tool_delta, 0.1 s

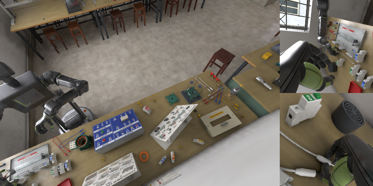R -1013 1244 -148, 2 100 -1, 56 -2 -83, 0, tips 18 35 105, 19 56 107, 6 44 67, -10 40 59, -21 40 53. L -682 876 229, 4 81 -58, 100 1 8, 24, tips 15 -27 125, 21 -66 125, 4 -67 125, -12 -67 122, -28 -70 109. Base. Camera 2018, -4 86 51, 100 4 0

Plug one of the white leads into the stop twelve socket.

R500499502501500500501t501506497i501493498m500500498r500501499l500501499 L500500500500500500501t500500500i500500500m500500500r500500500l500500500 B500500500
